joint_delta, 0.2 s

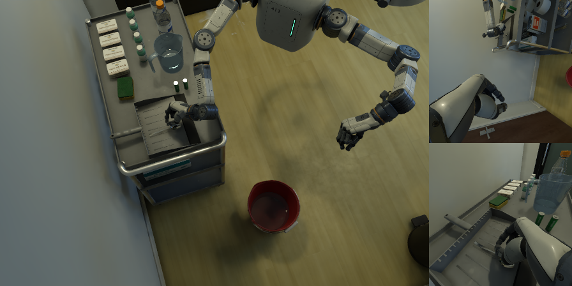R joints 83 11 -105 46 -127 101 -6, 595 -249 902, 52 -34 -78, -55 -83 0, 0, tips 16 40 121, 17 51 122, 6 44 72, -10 40 64, -21 39 58. L joints 76 85 -50 87 -65 71 95, 472 395 1107, 60 15 -78, -27 96 -2, 0, tips 15 -38 124, 16 -56 125, 6 -44 74, -10 -40 66, -21 -40 59. Torso joints 552. Camera 1049 234 2300, -31 -18 -93, -46 89 -2

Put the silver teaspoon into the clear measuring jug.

R498499500497500497500507t499491503i498511504m500500503r500500502l500500502 L500500500500500500500501t500500500i500500500m500500500r500500499l500500500
